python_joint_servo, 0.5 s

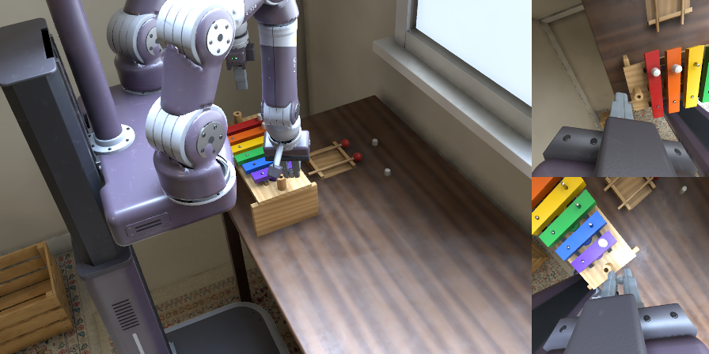R joints -29 22 45 118 -25 -22 -8, 295 -20 907, 15 26 -95, 88 -48 1, 15. L joints 32 41 3 132 0 4 -57, 309 343 932, 0 0 -100, -43 -90 0, 0. Torso joints 788. Base. Camera -45 -948 1743, 22 73 -65, 93 -37 -10
right.servo_j([-0.499, 0.380, 0.790, 2.060, -0.437, -0.384, -0.147])
right.gripper.move(0.015)
left.servo_j([0.554, 0.720, 0.051, 2.307, -0.005, 0.065, -0.990])
left.gripper.move(0.000)
torso.move(0.788)
base.move(0.000, 0.000, 0.000)

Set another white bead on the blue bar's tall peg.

right.servo_j([-0.786, 0.356, 0.555, 2.018, -0.318, -0.100, 0.230])
right.gripper.move(0.000)
left.servo_j([0.554, 0.720, 0.051, 2.306, -0.006, 0.066, -0.988])
